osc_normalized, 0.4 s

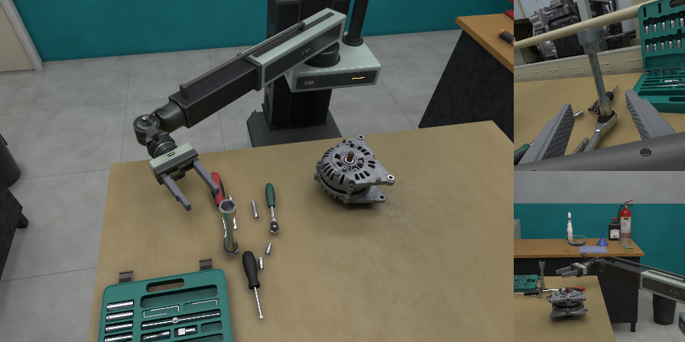R 733 -501 844, 88 47 -8, 47 -88 0, 65. Camera 1251 -470 1506, -65 12 -75, 17 98 1

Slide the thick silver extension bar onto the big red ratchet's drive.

done
